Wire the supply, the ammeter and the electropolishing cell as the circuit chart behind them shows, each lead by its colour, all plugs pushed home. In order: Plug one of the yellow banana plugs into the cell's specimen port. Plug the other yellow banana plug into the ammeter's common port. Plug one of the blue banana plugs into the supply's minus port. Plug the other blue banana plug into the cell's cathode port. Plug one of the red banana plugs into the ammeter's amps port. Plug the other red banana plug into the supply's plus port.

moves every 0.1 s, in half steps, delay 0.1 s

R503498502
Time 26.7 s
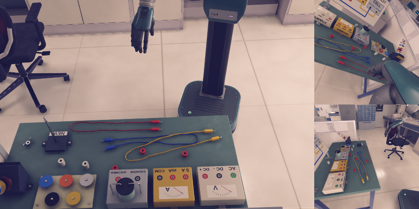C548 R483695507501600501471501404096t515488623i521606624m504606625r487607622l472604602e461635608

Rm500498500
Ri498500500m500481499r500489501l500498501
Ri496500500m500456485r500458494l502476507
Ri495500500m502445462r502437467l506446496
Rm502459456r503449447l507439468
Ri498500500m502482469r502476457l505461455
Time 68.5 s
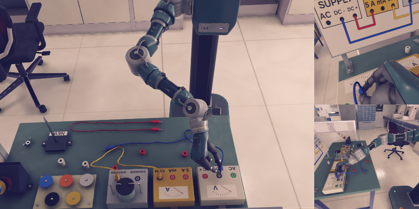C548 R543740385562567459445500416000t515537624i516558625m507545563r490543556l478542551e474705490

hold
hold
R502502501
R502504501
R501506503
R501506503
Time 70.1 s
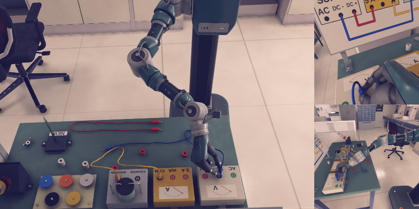C548 R543744384562567459445499417000t516537624i516557625m507545563r490543556l478542551e475707490

R504522505t505536480i508465479m500500499r500500499
R505524503
R505528503e505506499
R504530505e504506500
hold
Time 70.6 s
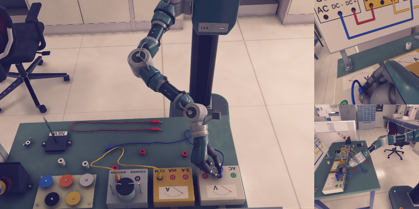C548 R543745384562566458445499417000t517538623i516558625m507545563r490543556l479542551e475708490

hold
hold
R502516504
R503508502t502528487i505472486
R503502502t501510497i502490497
R503500502t501500500i500501500
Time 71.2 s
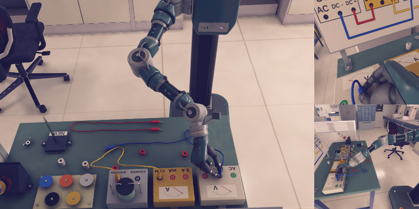C548 R543745384562567458445499417000t517538623i516558625m507545563r490543556l479542551e475708490

R503500502t500499500i499501500
R502500504t500499499i499502499
R499498506t500498499
R492494509t500494500i500505500m500500502r500499501l500499501
R481484516t499493501i499505500r500497503l500498504
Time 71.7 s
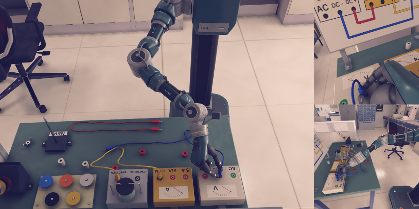C548 R543745385562567459445500417004t517535623i516562625m507545563r490543556l479542551e475707490

R472472523m500499507r500498506l500499503
R459460529500498504500i500501500m500497506r500499504l501498504
R451452531500496507500t499499500i500499500m499499507r500500503l501498503e447460522
R443454531502492515500m499500505r500500502l501499503
R440460529504490524500r500500502l500500502
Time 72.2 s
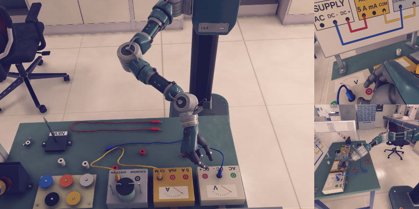C548 R532737391560569460446498416011t516529624i515566625m506543571r490540562l479539557e465703494

R438470528505486531500m500500502r500500502
R438478525505486534500r500500502l500500502
R438484525505484534500r500500502
R438488525504484535500
R438490525504484535500e471462524
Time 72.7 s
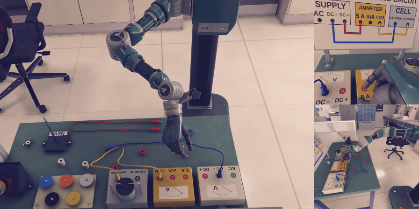C548 R515731398543585469459488409011t515529624i515565625m506543574r490540565l479539559e454692500

R438492525506484536500
R438492525507484535500m500501501
R438496525507484535500
R436498524504486535500
R438500525504486535500
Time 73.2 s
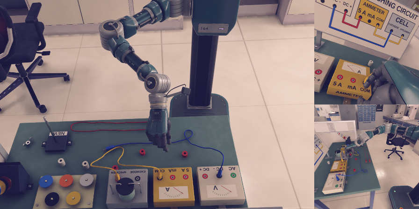C548 R498730404519596478478482404011t515529624i515565625m506544574r490540565l479539560e447684507

R439500526504484535500
R438502525504484535500e481484524
R438502525504484535500e483482525
R439504524505484534500
R438510525507486535500
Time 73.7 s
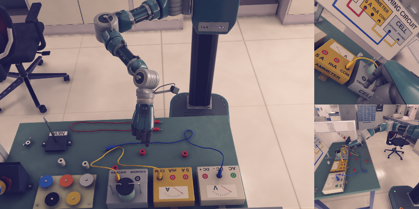C548 R480731410491598481497481402011t515529624i515565625m506544574r490540565l479539560e442680513

R438506525504486535500
R439510526504484535500
R440510525504484535500
R440514525504484535500
R438518525505486534500e485498528
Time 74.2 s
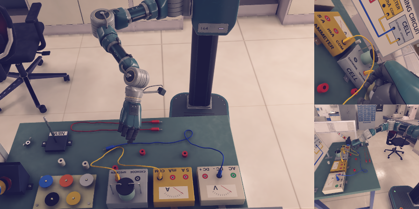C548 R463734416464591482516487402011t515529624i515565625m506544574r490540565l479539560e437680520

R439522526505486534500
R441524523505484534500
R449532523505486531500
R455536520504488528500
R470534515503492518500
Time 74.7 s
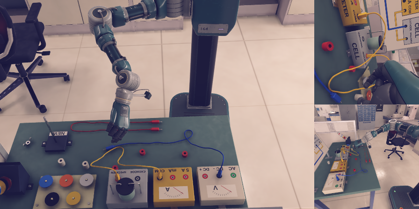C548 R447740421442579479531497405011t515529624i515565625m506544574r490540565l479539560e434681527

R483524508501496510500
R492512505500498504500
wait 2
R503498502
R503500502
R501506503
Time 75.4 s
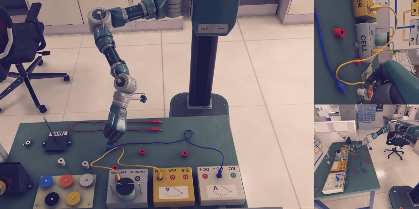C548 R443745422437575477534500406011t515529624i515565625m506544574r490540565l479539560e433683529

R498514503
R493526507
R492536509
R492532509
R496524507
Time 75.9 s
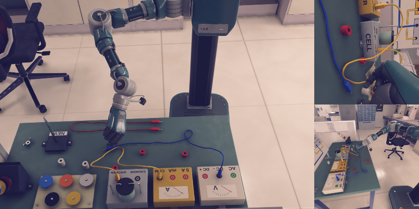C548 R441750423437575477534500406011t515529624i515565625m506544574r490540565l479539560e433685529

R503522502
R510526499
R512524500
R511516502t500502500i500499500
R510510506t500504500i500497500
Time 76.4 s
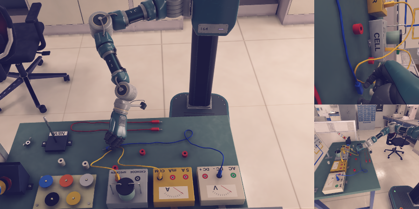C548 R442757424437575478534500406011t515529624i515565625m506544574r490540565l479539560e433688528

R510506506i500496500
Rt499503500
Rt499503500i500496500
Rt500503500i501496500
Rt500503500i500496500
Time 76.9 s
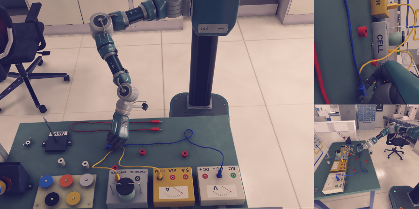C548 R443758424437575477534500406005t515533624i515562625m506544574r490540565l479539560e433689528

Rt500503500
Ri500496499
Rt501509498i502490497m500500497r500500498l500501498
Rt502515495i503484494r500500497l501500497
Rt502516494i503483494m500500497l501500497
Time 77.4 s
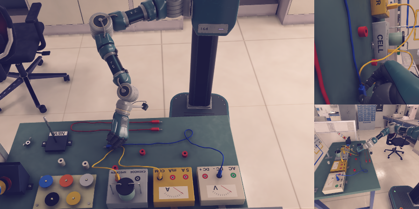C548 R443758424437575477534500406001t515535624i516558625m506544573r491540564l479539559e433689528

Rm500500497r500500497l501501497
R501496503m500500497r500500497l501500497
R501488503499504497500m500500497l500500498
R502478501495506492500m500500497r499500497l500500498
R503462499492510486500
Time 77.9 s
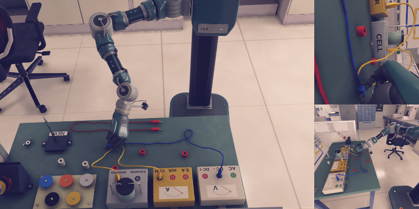C548 R443757425438575478532499405000t515536624i516557625m506544568r491540560l479539554e433688528

R503450499489514479500m500500497r500501498l500501498
R504444498485518474500e492484514
R504446498484520472500m500500497r500501498l500501498
R505448496484522472500
R506450494484522472500
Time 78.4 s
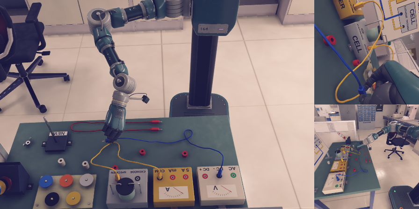C548 R444745424451584477517484403000t515536624i516557625m507544564r490541557l479541552e432685532

R510450492484522472500m500501498r499502499l500501499
R511450490484520472500
R513452489484520472500
R513454489484522472500
R516456486484522472500
